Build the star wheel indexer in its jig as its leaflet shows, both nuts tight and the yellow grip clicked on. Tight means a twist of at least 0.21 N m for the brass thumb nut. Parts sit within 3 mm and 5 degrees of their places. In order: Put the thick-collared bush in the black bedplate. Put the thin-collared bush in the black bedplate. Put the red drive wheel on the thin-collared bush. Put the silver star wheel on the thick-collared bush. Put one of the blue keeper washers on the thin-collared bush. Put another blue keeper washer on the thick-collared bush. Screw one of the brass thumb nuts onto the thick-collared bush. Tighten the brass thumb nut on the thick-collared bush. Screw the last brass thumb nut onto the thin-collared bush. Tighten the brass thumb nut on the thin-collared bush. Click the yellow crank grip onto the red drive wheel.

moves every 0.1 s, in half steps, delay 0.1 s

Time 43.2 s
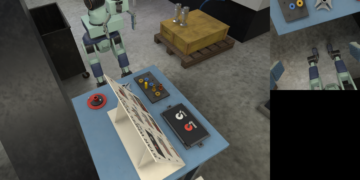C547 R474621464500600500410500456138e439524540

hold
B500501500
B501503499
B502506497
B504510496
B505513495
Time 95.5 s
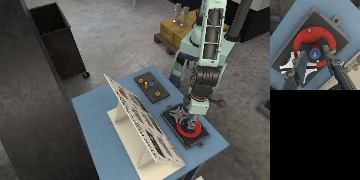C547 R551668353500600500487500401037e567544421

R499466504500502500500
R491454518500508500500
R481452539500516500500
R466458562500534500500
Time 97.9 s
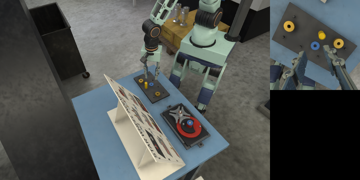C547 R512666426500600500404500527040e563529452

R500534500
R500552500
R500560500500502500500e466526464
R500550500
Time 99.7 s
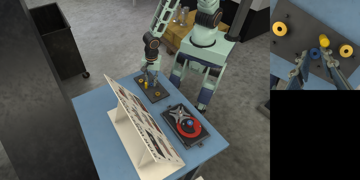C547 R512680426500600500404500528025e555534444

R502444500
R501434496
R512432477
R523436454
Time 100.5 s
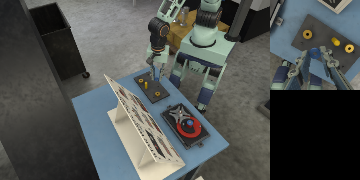C547 R521656410500600500404500528025e572527450

R552476404
R550480404
R551486402
R549494402
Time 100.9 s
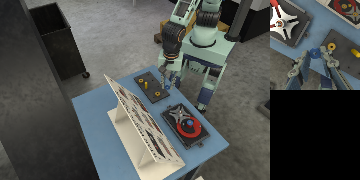C547 R532651389500600501404500528025e575529443

R547512411
R540530424
R526538448
R515534472
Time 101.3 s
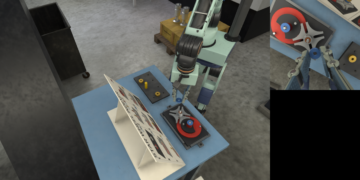C547 R542655371500600501404500528025e575534432

R504518491
R500506500
hold
hold
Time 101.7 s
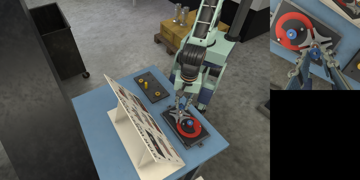C547 R543659369500600500404500528025e575535431

R500512500
R500524500
R498528500
R498524500
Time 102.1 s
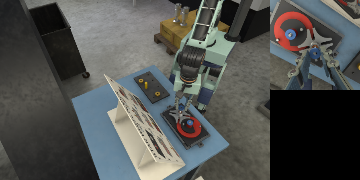C547 R543662369500600500404500528025e574536429

R500522500
R500518500
R500516500
R500516500
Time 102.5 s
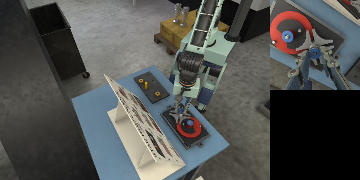C547 R542666369500600500404500528025e573538426

R500510500
hold
hold
R500502500500500500512
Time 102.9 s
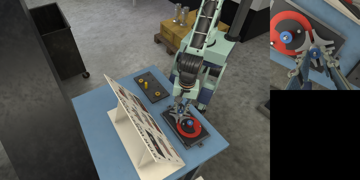C547 R542668369500600500404500528025e573538426

hold
hold
hold
hold
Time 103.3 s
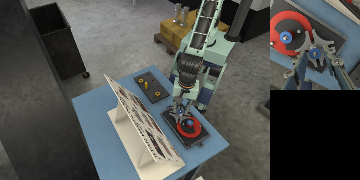C547 R542668369500600500404500528037e573538426

hold
R500486500500500500504
R498470502
R492456512
R481454528500498500500
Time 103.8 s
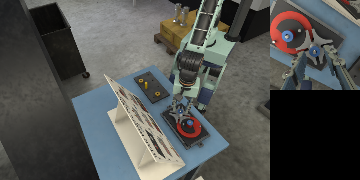C547 R542662370500600500404500528041e574536429

R463462550500496500500
R451474569502494500500
R445484579502492500500
R442492583500492500500
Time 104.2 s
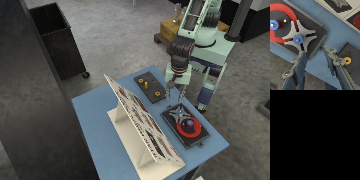C547 R532656383500600500403500523041e572531439

R442500583500492500500
R440506584502492500500
R442512583502492500500
R444516583500492502500e483500516
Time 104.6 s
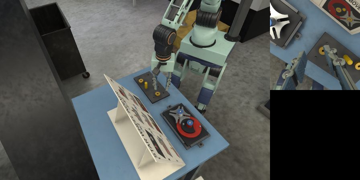C547 R519657401501600500401501517041e568529446

R444518583500492502500
R443520581502492500500
R443524579502492500500
R444528577500492502500
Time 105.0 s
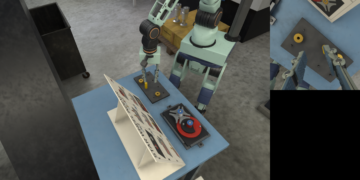C547 R506662419501600500401501511041e561530449

R451534571500492502500
R459540559
R473540536
R487532517
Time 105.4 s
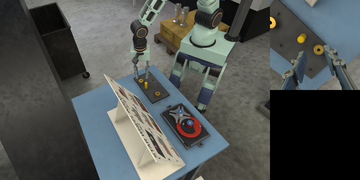C547 R498669431501600500400501507041e554533451

R497516505500498502500
hold
R500500500
hold
